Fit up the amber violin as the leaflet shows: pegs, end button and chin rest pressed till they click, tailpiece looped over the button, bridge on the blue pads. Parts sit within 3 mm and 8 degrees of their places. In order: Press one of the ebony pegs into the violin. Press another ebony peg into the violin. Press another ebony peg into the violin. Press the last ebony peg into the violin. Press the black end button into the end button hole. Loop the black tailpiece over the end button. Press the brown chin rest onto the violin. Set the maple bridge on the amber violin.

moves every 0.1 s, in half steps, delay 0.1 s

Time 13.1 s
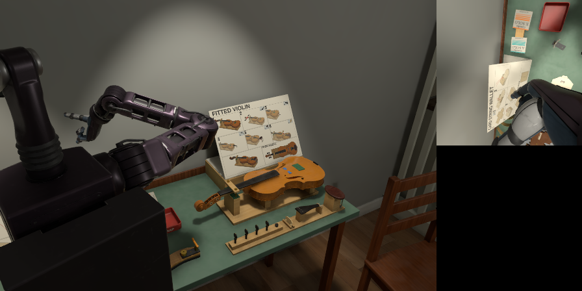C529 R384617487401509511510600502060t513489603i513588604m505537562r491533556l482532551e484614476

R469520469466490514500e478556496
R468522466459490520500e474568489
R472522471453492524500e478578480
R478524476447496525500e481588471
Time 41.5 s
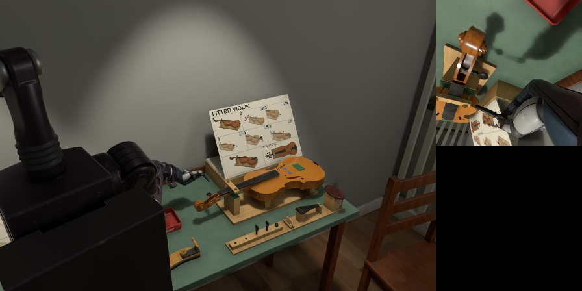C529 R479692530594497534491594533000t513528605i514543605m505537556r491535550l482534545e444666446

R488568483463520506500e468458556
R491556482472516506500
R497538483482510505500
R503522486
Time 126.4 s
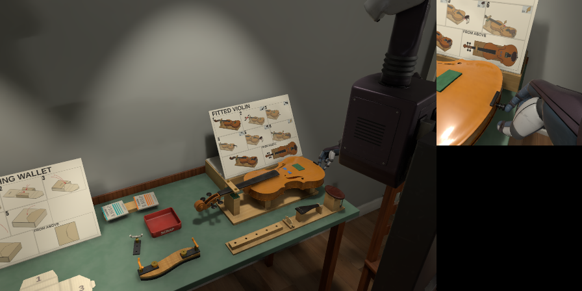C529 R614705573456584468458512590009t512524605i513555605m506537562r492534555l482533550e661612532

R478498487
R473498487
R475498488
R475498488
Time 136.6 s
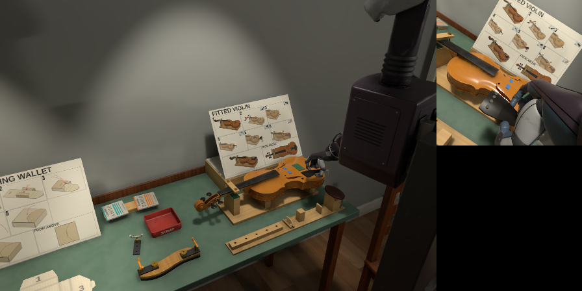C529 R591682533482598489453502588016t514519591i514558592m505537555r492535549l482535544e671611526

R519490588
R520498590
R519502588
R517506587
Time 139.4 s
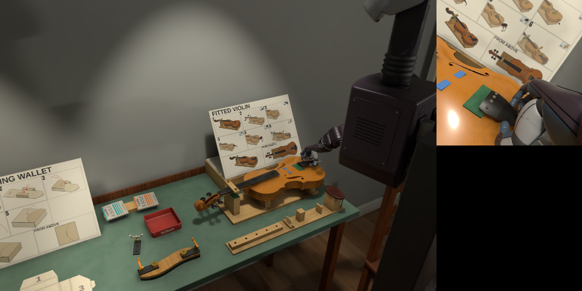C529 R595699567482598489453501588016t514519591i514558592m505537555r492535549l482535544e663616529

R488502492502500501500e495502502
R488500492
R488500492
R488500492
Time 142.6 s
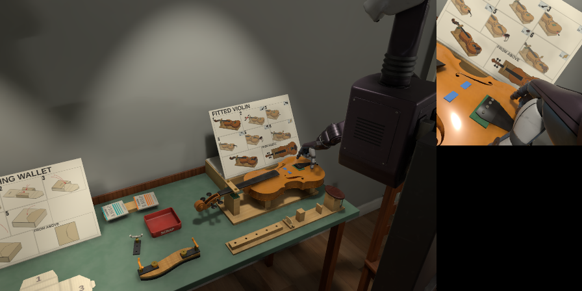C529 R592691564482598492450498586055t514492604i513584606m505537562r492533556l482533550e665612529

R519488462524464492500t498499500
R523494453529458490500
R525498450529456490500
R525500450529456490500
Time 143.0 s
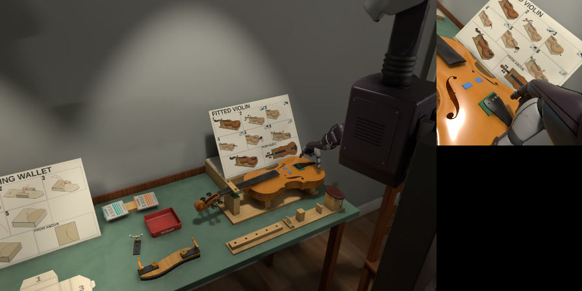C529 R597690557488599507428487568058t513491604i513586605m505537562r492533556l482533550e671609526

R526500452532456489500
R525500450531456491500
R526500448532456489500
R528500447532454489500
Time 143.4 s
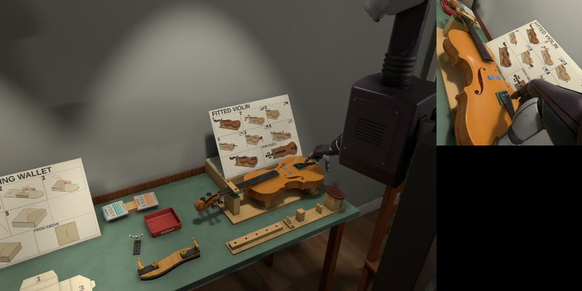C529 R602690548490596525410481539058t513491604i513586605m505537562r492533556l482533550e677607523

R527500449532454489500
R527500449532452489500
R527500451532454489500
R526500452532456489500
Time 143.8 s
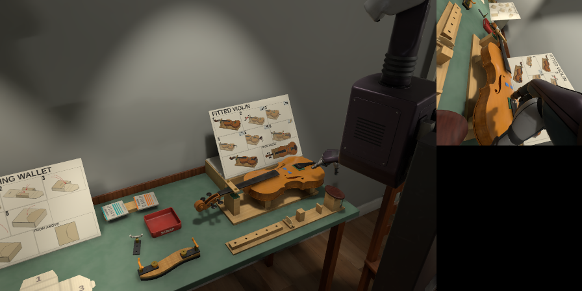C529 R607689539487590541402482509058t513491604i513586605m505537562r492533556l482533550e681603520

R526500452531456491500
R526500452531456491500
R527504455529456490500
R525506459529458490500
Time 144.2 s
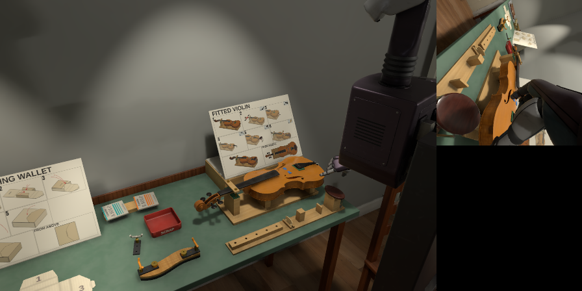C529 R613689530477580556404492472058t513491604i513586605m505537562r492533556l482533550e683600519

R519516467524466492500
R508528484516478495500e495520497
R499542497506490496500e490532497
R494548508
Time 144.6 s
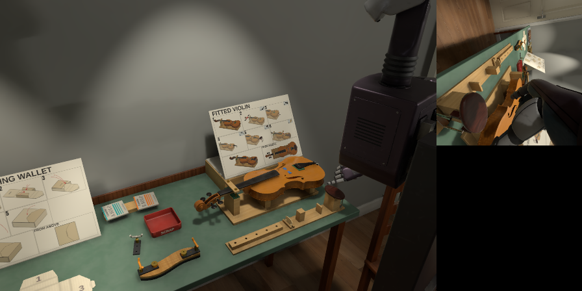C529 R616693526470574561410500456058t513491604i513586605m505537562r492533556l482533550e683603518

R494544508
R494534508500500500500
R496520504
hold
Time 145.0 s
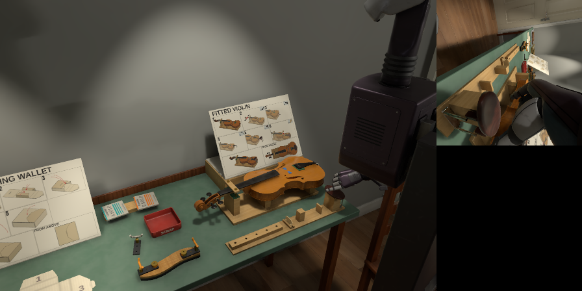C529 R615701527470574561411500455058t513491604i513586605m505537562r492533556l482533550e681610517

hold
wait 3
Rt500499500i500502499
Ri500503499
Rt500499500
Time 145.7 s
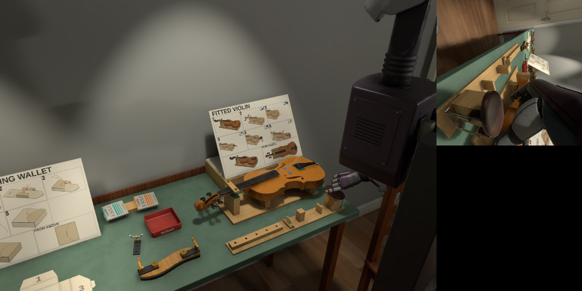C529 R615702528470574561411500455058t513490604i513586605m505537562r492533556l482533550e681610517

Rt500499500
hold
hold
hold
R498504499t500509501i500495501
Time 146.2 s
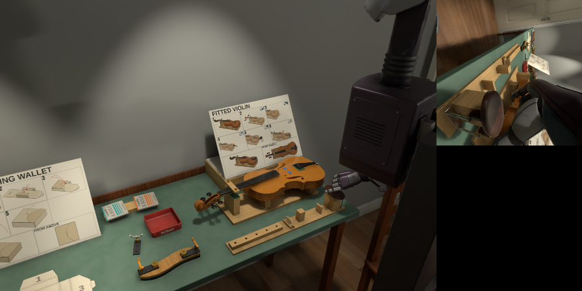C529 R615702528470574561411500455060t513490603i513589604m505537562r492533556l482533550e681610517

R498512499
R498520499498502499500t500508501i500496501
R498524499498504499500t500505500i500493500
R496518498t500505500
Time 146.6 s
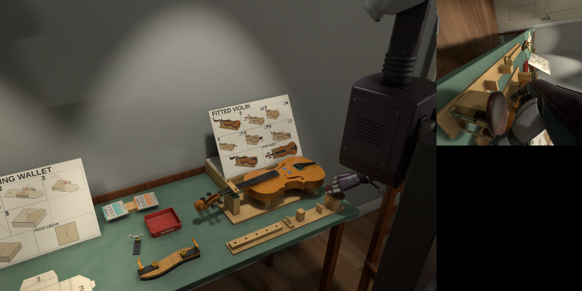C529 R615705528471574560410500456048t513499605i513582605m505537562r492533556l482533550e680613516

R498510499t500505500
R498504499t500505500i500494500
Rt500505500i500493500
Rt500504500
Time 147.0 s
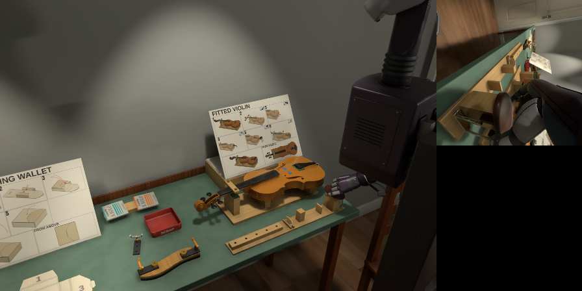C529 R615707528471574560410500457037t513505604i513574605m505537562r492533556l482533550e680614516

Rt500504500i500494500
Rt500504500i500494500
Rt500515499i501483499m500500498r500500498l500500498
Rt502527496i503473495m500500497r500500497
Rt502531494i503470493l501500498
Rt502533493i503469492m500500497r500500497l501501498
hold
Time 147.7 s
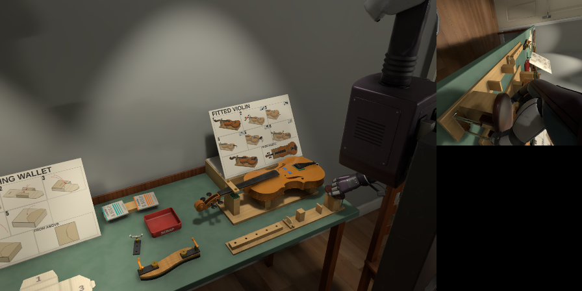C529 R615707528471574560410500457033t513507605i512569605m505537559r492533553l483533548e680614516

Rm500500497r500500498l500500498
Rr500500498l500500498
hold
Rt502532493m500500498r500500498l500500498
hold
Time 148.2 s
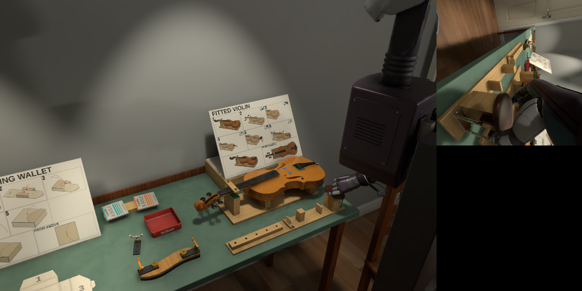C529 R615707528471574560410500457033t513508605i511569605m505537555r492533549l482534544e680614516

R498498499
R500496500m500501498r499501499l500501499
R504492502
R509488504
R509482509
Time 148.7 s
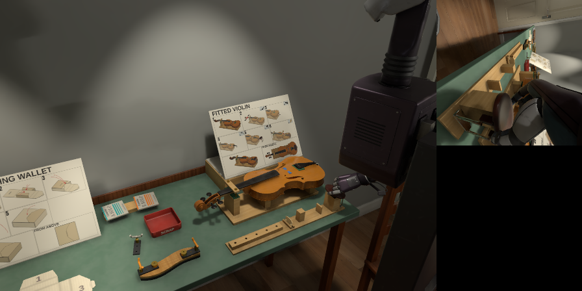C529 R616705528471574560410500457033t513508605i511569605m505538553r491534548l482535543e680612516

R508474515r500501499l500501499
R505464527
R502456537
R499454551
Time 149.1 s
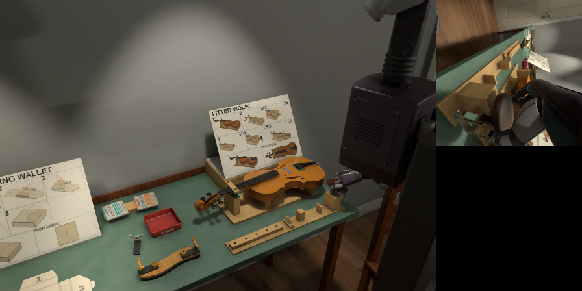C529 R618699533471574560410500457033t513508605i511569605m505538553r492535547l482535543e681606519

R498460564
R499468575
R498478581502498501500
R494484584
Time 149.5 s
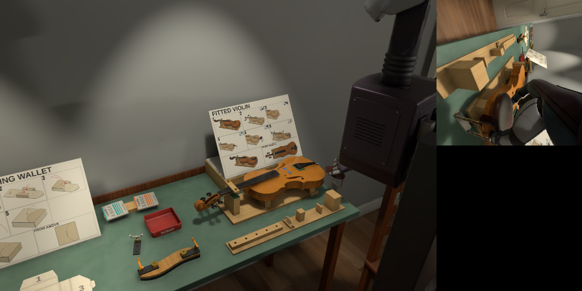C529 R618692547470574561410500456033t513508605i511569605m505538553r492535547l482535543e681600522

R488492583t501532493r500501499
R480500582
R472508580
R466512573e452526530
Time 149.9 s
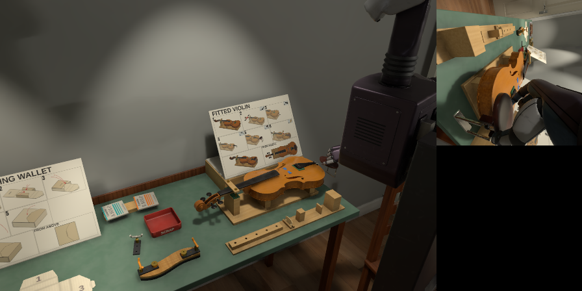C529 R615692564470574561410500456033t512508605i511569605m505538553r492536547l482536542e675603525

R465510557e452518530
R472506540
R481504520
R490502506
